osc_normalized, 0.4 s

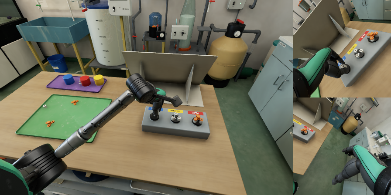R 381 -321 257, -1 0 -100, 100 0 -1, 96, tips 15 -12 123, 21 106 124, 4 106 125, -13 107 122, -28 104 102. L 494 104 106, 3 0 -100, -98 17 -3, 3, tips 16 -33 124, 16 -57 126, 6 -44 68, -10 -41 61, -21 -40 55. Base. Head 17 39. Camera 103 25 532, 71 23 -66, 30 -96 -1

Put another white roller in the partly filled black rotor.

[0.000, 0.000, 0.000, 0.000, 0.000, 0.000, -1.00, 0.000, 0.000, 0.000, 0.000, 0.000, 0.000, 0.000, 0.000, 0.000, 0.000, 0.000, 0.000, 0.000, 0.000, 0.000, 0.005, -0.001, -0.051, 0.000, 0.000, 0.000, 1.00, 0.000, 0.000, 0.000, 0.000, 0.000, 0.000, 0.000, 0.000, 0.000, 0.000, 0.000, 0.000, 0.000, 0.000, 0.000, 0.000, 0.000, 0.000, 0.000, 0.000]
